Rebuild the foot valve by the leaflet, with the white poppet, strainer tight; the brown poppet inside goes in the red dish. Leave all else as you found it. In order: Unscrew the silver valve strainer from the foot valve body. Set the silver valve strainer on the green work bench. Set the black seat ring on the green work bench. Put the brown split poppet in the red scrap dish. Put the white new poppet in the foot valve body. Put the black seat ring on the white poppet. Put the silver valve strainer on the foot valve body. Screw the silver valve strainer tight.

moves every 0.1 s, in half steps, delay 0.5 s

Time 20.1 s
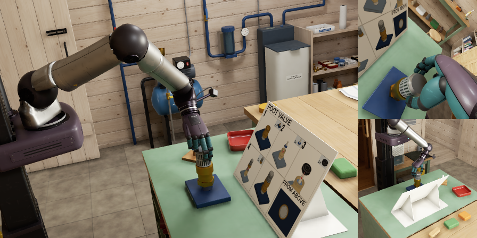C522 R502659556501600501519501402056t515511624i524582626m506582625r490540566l478539559e467557522

R506502500501632502500
R507504502501632502500
R507504502500632500500
R507504502500616500500
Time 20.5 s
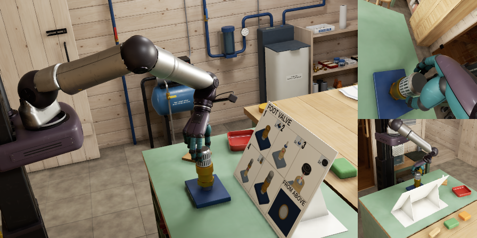C522 R502660556500600500444501417056t515511624i524582626m506582625r490540566l478539559e471566525

R506502500500590500500
R506502500502556501500
R505502503502528499500
hold
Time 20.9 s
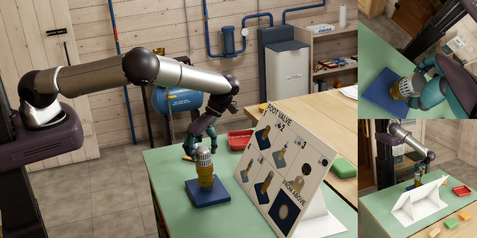C522 R502659556500600500402500481056t515511624i524582626m506582625r490540566l478539559e470572520

hold
hold
Rt500505500i500495500m500495500
hold
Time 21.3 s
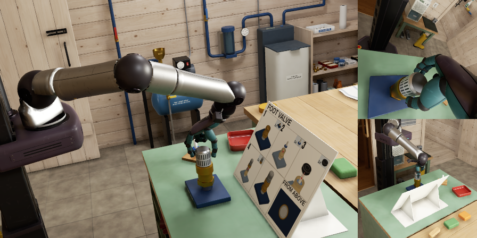C522 R502659556500600500407500538056t515511624i524582626m506582625r490540566l478539559e467573510

Rt500505500i500495500m500495500
Rt500504500i500495500m500495500
Rt500499500i500495500m500495500
Rt500501500i500499500m500499500
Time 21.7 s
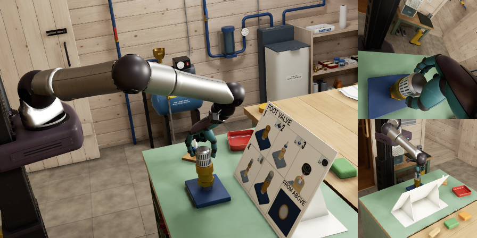C522 R502659556500600500409500542055t515511624i524582626m506582625r490540566l478539559e466573509

R506504500t501516498i499493499m500493498r500500499l501500499
Rt502532492i499487497m500487495r500500497l501500497
R506504500500492500500t503540487i498481495m499481493
R504504501500456500500i498480495r500500497
R505502503500412500500t503539487i498478495m499479493r500500497l500500498
R505502503500380500500l501501498
